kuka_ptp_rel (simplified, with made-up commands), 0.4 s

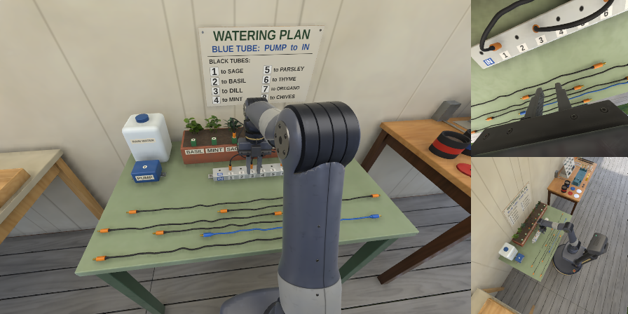R joints -3 34 71 2 89 6, 503 31 117, -24 2 -97, -5 -100 0, 25. Torso joints 375. Base. Head -6 41. Camera 25 145 609, 75 -7 -66, -10 -100 0

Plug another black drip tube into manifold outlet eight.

PTP_REL {A1 -0.39, A2 5.71, A3 -5.30, A4 -4.39, A5 10.32, A6 -11.68}
